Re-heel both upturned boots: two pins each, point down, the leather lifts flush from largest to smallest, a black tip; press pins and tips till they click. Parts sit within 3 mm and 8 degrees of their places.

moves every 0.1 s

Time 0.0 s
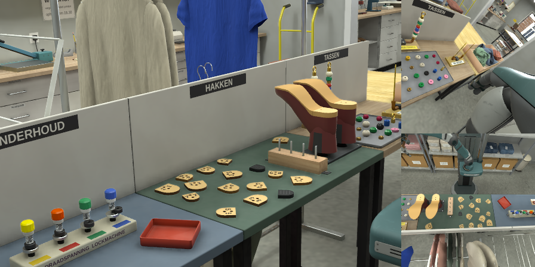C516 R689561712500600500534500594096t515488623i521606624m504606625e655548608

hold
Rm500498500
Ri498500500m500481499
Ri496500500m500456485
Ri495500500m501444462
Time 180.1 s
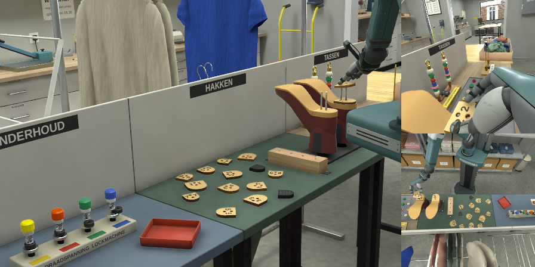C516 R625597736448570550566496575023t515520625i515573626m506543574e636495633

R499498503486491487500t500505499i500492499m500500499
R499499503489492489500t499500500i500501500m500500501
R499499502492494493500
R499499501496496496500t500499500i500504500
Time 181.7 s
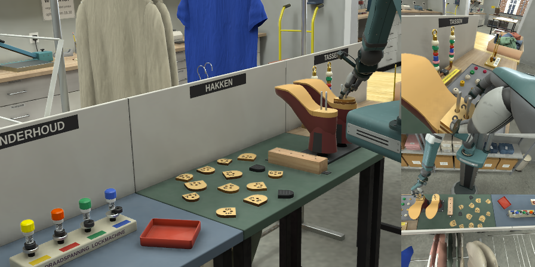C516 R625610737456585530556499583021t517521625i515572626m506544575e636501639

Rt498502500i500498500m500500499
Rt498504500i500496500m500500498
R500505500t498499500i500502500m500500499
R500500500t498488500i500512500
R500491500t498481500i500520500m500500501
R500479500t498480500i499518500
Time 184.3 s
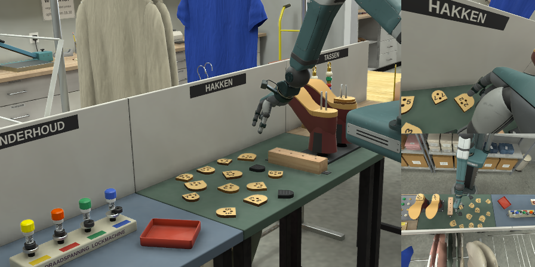C516 R540626686459591493484500599050t516502625i515591626m506544574e597503627

R461544477500491500500
R462543477500491500500
R468541480501492500500
R475538485501494500500
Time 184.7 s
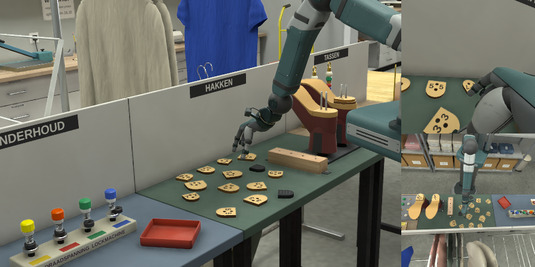C516 R524645677461591488472500596050t516502625i515591626m506544574e584519629

R486530491
R495520497
R499510499500500500500
hold
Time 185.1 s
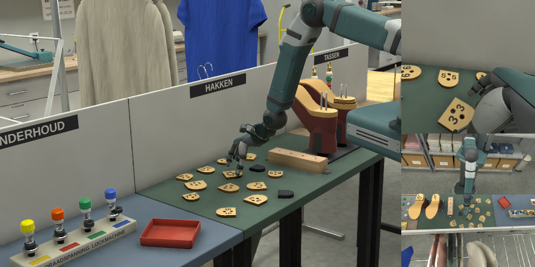C516 R521655674461591487469500595050t516502625i515591626m506544574e579528630

hold
hold
R500504501t500503500i500496500
R500508501
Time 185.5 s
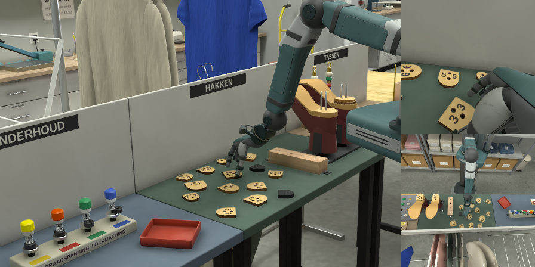C516 R521656674461591487469500595048t516503625i515589626m506544574e579528630

R500509501
R500507501t500503500i500496500
R501504500
Rt500503500i500496500
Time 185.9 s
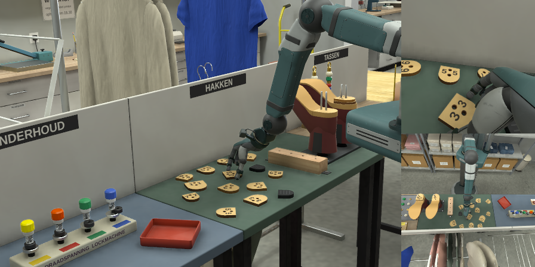C516 R521658674461591487469500595043t516506625i515585626m506544574e579531630

Rt500503500i500496500
Ri500496500
Rt500503500i500496500
Ri500496500
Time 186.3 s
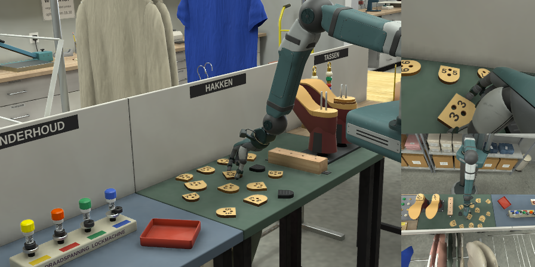C516 R521658674461591487469500595038t516509625i515580626m506544574e579531630

Rt500503500i500495500
R500500500500501501500i500495500
R500500500499503503500i500497500
R501500500498505505500i500497499m500500497
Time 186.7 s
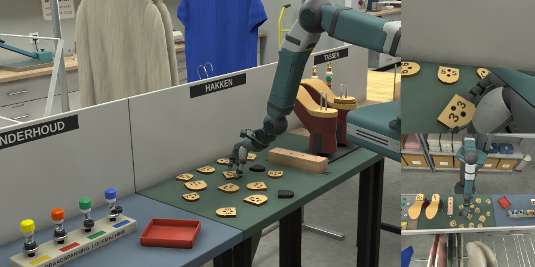C516 R521658674458590488472500596037t515509625i515578626m506544574e579531630

R502500500498508509500t500504499i500496499
R503501499497511513500m500500497
R503502499497511513500t500505500m500500497
R502502500498509512500
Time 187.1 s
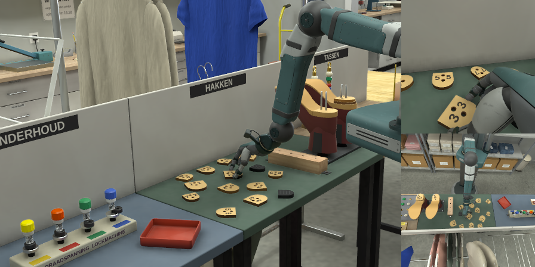C516 R521658674442581492486500599036t515509624i515578625m506544570e578534631

R502501500499506509500
R501500500500503505500
R500500500500501502500
hold
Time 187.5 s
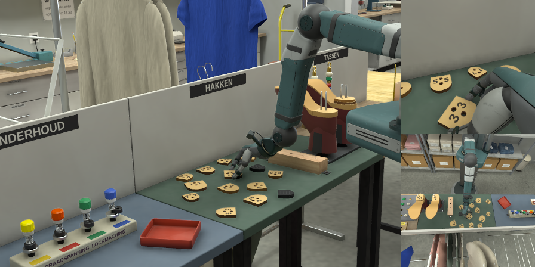C516 R521658674436577494490500600036t515510625i515578625m506544569e578536632

hold
hold
Rt500502500i500498500
R501498500t500499500i500499500
R501493500500502503500t500498500i500502500
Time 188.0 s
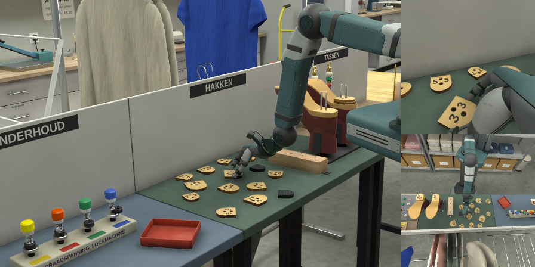C516 R521658674436576494491500600037t515509625i515578625m506544569e578535632

R500490500499504506500t500496500i500504500
R500494499499506512500t500490500i500514500m500500501
R500500498500508518500t500493500i500512500m500500503
R500502498500508519500t500497500m500500504
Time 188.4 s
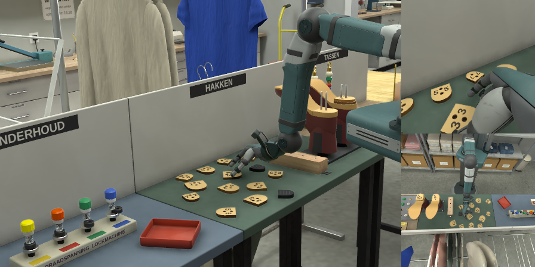C516 R521655674424565499499500600050t515501625i515589625m506544570e578538632

R500502499500506516500i500502500
R500501500500504511500m500500502
R500501500500502506500
Rm500500501
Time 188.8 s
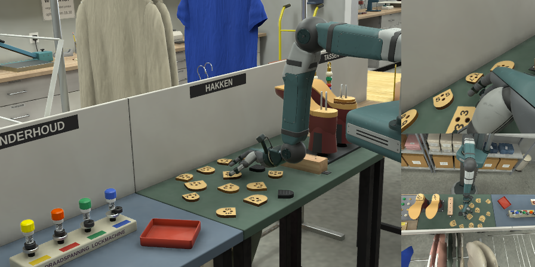C516 R520656674414550504505501600050t515502625i515591625m506543573e577544633

R500500500500500501500
R500500500
hold
Rt500503500i500496500
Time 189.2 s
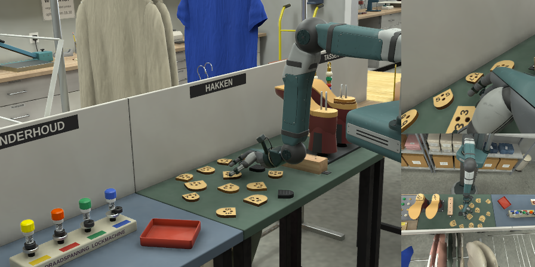C516 R520656674413550504505501600050t515502625i515591625m506543574e576545633

R499504498
R498508496500499500500i500496500
R498510497t500503500i500496500
R499509499t500503500i500495500
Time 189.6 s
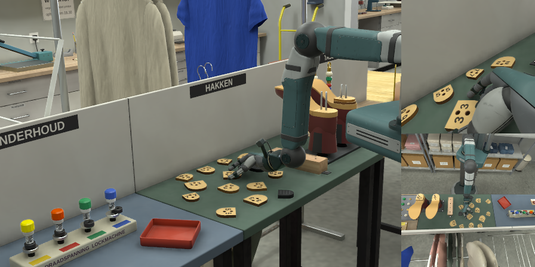C516 R519659673413550504504501600044t515505625i515586625m506543574e576548633

hold
R500501500t500503500i500495500
Rt500503500i500495500
Ri500495500
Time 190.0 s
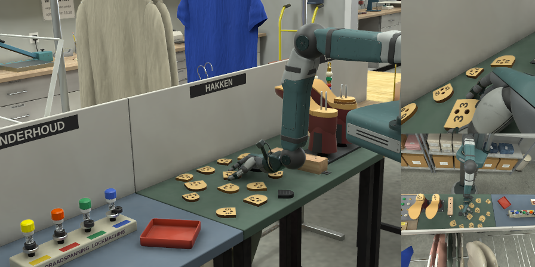C516 R519659673413550504504500600038t515509625i515581626m506543574e576549633

Rt500503500i500495500
Rt500503500i500499500
Rt500499500i500499500
Rt500503500i500495500m500500499
Rm500500497
Ri500495499
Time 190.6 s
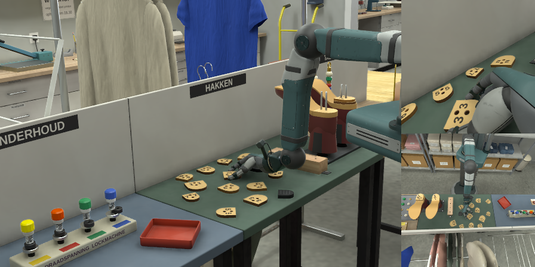C516 R519659673413550504504500600036t515509625i515578626m506544572e576549633

Rt500505499i500495499m500500497
Rm500500497
Rm500500497
hold
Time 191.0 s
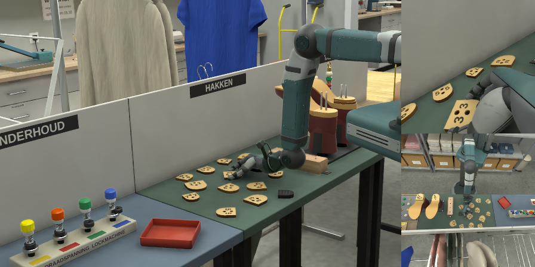C516 R519660673413550504504500600036t515510624i515578625m506544569e576549633

R500500500
R500499500
R500497500
R501488500
R503477502
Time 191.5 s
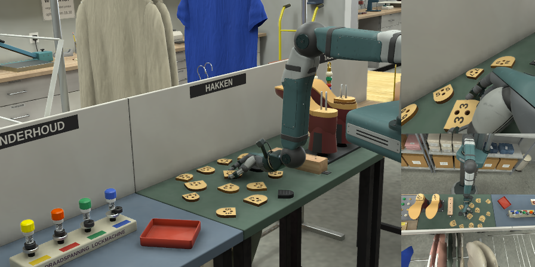C516 R520657673413550504504501600036t515510624i515578625m506544568e576547633

R512465507500503500500
R523457513500505500500
R532454519500507500500
R537455522500508500500
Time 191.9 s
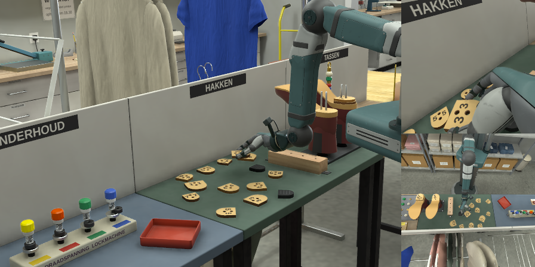C516 R526643677414550508510500600036t515510624i515578625m506544568e583530634

R539456523500509500500
R539456523500509500500
R539456523500509500500
R540456523501509500500
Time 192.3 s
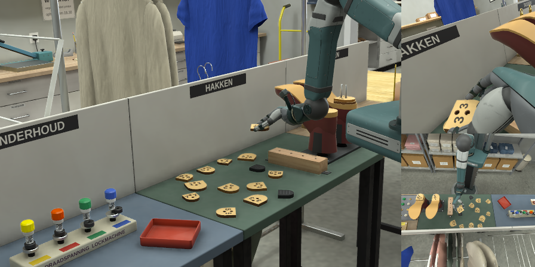C516 R546621689416550521524501597036t515510624i515578625m506544568e596511633

R540456523501509500500
R539456524500509500500
R539457524500509500500
R541459524500509500500
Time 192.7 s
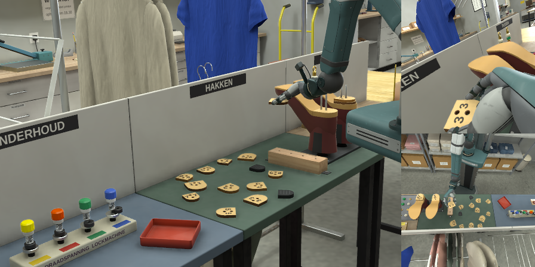C516 R563602699419550532537500593036t515510624i515578625m506544568e610496627

R545467526500510500500
R549477529500511500500
R552489532500512500500
R554496533500512500500
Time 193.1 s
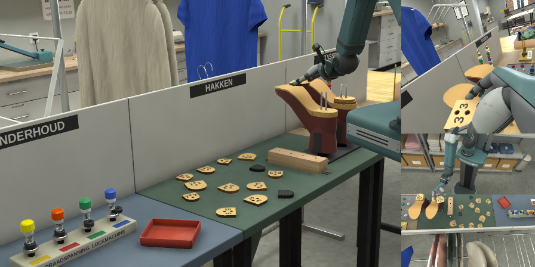C516 R583591711426550544551500586036t515510624i515578625m506544568e621489624

R555500532500512500500
R557501532500512500500
R557501533500512500500
R556501533500511500500
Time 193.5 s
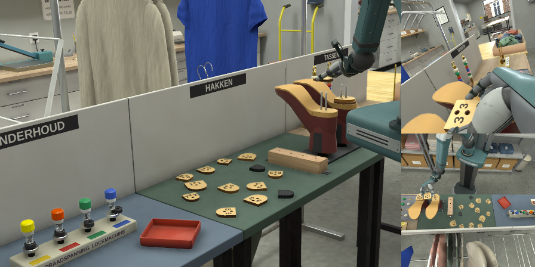C516 R606591725434550557566501575036t515510624i515578625m506544568e630492629

R552503530500510499500
R546506526500508499500
R531512517500506500500
R514515507
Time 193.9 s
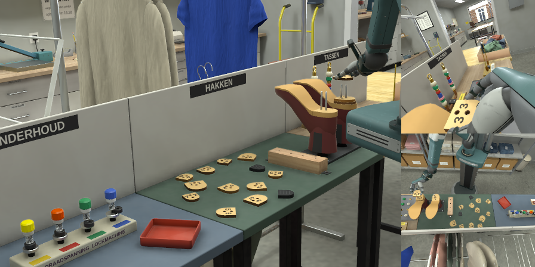C516 R625594736442550564574501567036t515510624i515578625m506544568e636496634

R504510502
R502504500
hold
hold
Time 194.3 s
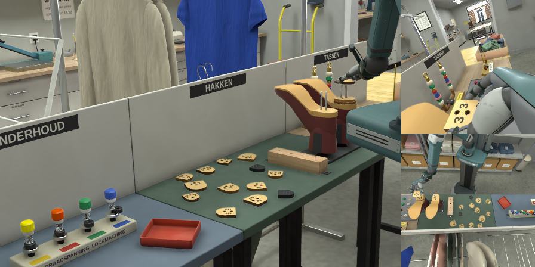C516 R626597736442550564575501567036t515510624i515578625m506544568e636498636

R500500501500500499500
R500501501499499498500
R500502502499499497500
R500503502499499496500
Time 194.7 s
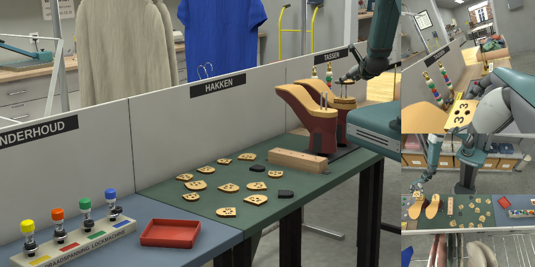C516 R626597737443552563574499567036t515510624i515578625m506544568e636498636

R500505501499499497500
R500506500
R500506500
R500506500
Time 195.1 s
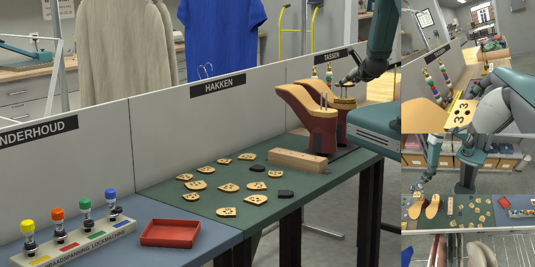C516 R626600737443554562573498568036t515510624i515578625m506544568e636500637

hold
Rt499505501m500500499
R500500500
hold
